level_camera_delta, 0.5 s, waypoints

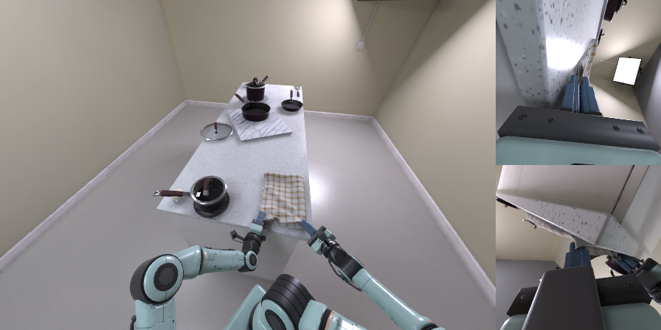R 252 698 346, -39 34 86, -66 54 -52, 3. L 65 706 394, 32 21 92, 8 -98 20, 7. Camera 1623, 0 69 72, 100 0 0

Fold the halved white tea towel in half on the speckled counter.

R503498504500500500512 L498503500499500500493
